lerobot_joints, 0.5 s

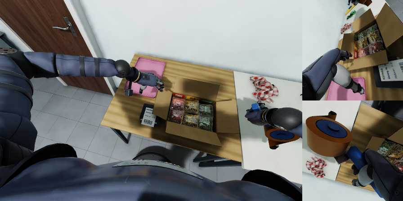R joints 60 91 -95 124 31 -53 -94, 429 -484 236, 83 -43 -35, -31 16 -94, 0, tips -8 20 122, 19 32 84, 6 29 78, -8 24 74, -19 27 72. L joints 79 42 -106 105 80 -27 -13, 487 53 214, 11 -7 -99, -24 97 -9, 96, tips 15 12 123, 21 -105 124, 4 -106 125, -13 -107 121, -28 -104 102. Torso joints 844. Base. Head 7 60. Camera 117 7 758, 49 6 -87, 12 -99 0
{"right_j1.pos": 60.3, "right_j2.pos": 91.0, "right_j3.pos": -94.9, "right_j4.pos": 124.1, "right_j5.pos": 31.5, "right_j6.pos": -53.4, "right_j7.pos": -93.5, "right_grip.pos": 0, "right_thumb_x.pos": -8.5, "right_thumb_y.pos": 19.5, "right_thumb_z.pos": 122.5, "right_index_x.pos": 19.4, "right_index_y.pos": 31.7, "right_index_z.pos": 84.2, "right_middle_x.pos": 5.6, "right_middle_y.pos": 29.3, "right_middle_z.pos": 78.2, "right_ring_x.pos": -8.2, "right_ring_y.pos": 24.1, "right_ring_z.pos": 74.2, "right_little_x.pos": -19.0, "right_little_y.pos": 27.5, "right_little_z.pos": 72.5, "left_j1.pos": 79.5, "left_j2.pos": 41.6, "left_j3.pos": -106.4, "left_j4.pos": 105.1, "left_j5.pos": 79.6, "left_j6.pos": -27.4, "left_j7.pos": -13.5, "left_grip.pos": 100, "left_thumb_x.pos": 15.0, "left_thumb_y.pos": 12.0, "left_thumb_z.pos": 123.0, "left_index_x.pos": 20.7, "left_index_y.pos": -105.5, "left_index_z.pos": 124.3, "left_middle_x.pos": 3.5, "left_middle_y.pos": -106.3, "left_middle_z.pos": 125.2, "left_ring_x.pos": -12.8, "left_ring_y.pos": -106.9, "left_ring_z.pos": 121.4, "left_little_x.pos": -28.2, "left_little_y.pos": -104.4, "left_little_z.pos": 102.1, "t1.pos": 844.0, "forward.pos": 0.0, "left.pos": 0.0, "turn_left.pos": 0.0, "pan.pos": 6.9, "tilt.pos": 60.1}

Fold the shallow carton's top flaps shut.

{"right_j1.pos": 54.2, "right_j2.pos": 93.9, "right_j3.pos": -99.4, "right_j4.pos": 120.5, "right_j5.pos": 13.2, "right_j6.pos": -42.6, "right_j7.pos": -102.4, "right_grip.pos": 0, "right_thumb_x.pos": -9.2, "right_thumb_y.pos": 24.2, "right_thumb_z.pos": 122.2, "right_index_x.pos": 18.9, "right_index_y.pos": 30.9, "right_index_z.pos": 82.0, "right_middle_x.pos": 5.7, "right_middle_y.pos": 28.3, "right_middle_z.pos": 71.7, "right_ring_x.pos": -8.2, "right_ring_y.pos": 22.5, "right_ring_z.pos": 66.1, "right_little_x.pos": -16.8, "right_little_y.pos": 27.8, "right_little_z.pos": 69.9, "left_j1.pos": 74.5, "left_j2.pos": 30.4, "left_j3.pos": -104.0, "left_j4.pos": 92.2, "left_j5.pos": 92.8, "left_j6.pos": -27.8, "left_j7.pos": -34.5, "left_grip.pos": 100, "left_thumb_x.pos": 15.0, "left_thumb_y.pos": 12.3, "left_thumb_z.pos": 123.4, "left_index_x.pos": 20.6, "left_index_y.pos": -105.0, "left_index_z.pos": 124.3, "left_middle_x.pos": 3.6, "left_middle_y.pos": -106.5, "left_middle_z.pos": 125.2, "left_ring_x.pos": -12.8, "left_ring_y.pos": -106.8, "left_ring_z.pos": 121.4, "left_little_x.pos": -28.4, "left_little_y.pos": -104.4, "left_little_z.pos": 101.9, "t1.pos": 844.0, "forward.pos": 0.0, "left.pos": 0.0, "turn_left.pos": 0.0, "pan.pos": 6.9, "tilt.pos": 60.1}
